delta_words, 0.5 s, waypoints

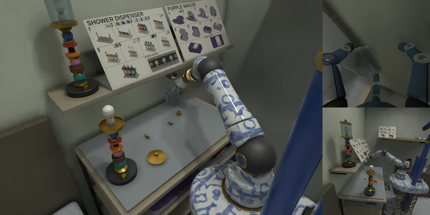R 42 587 1175, -51 58 64, 50 -40 77, 112, tips 0 -64 146, 56 32 147, -56 32 146. Base. Camera 734, -3 54 84, 100 5 0

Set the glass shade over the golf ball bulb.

R left 5 down 25 away 8 tipaway 0 open 1t500500500i500500500m500500500 B500500500
